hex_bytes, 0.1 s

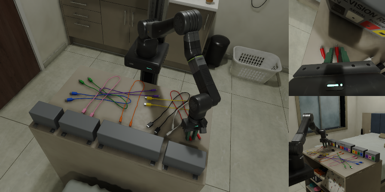R 296 875 537, 3 99 -17, -98 0 -22, 24. Base. Camera 1739, 5 74 67, 100 -7 0

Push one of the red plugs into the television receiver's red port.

800800800800800800FEE800800800
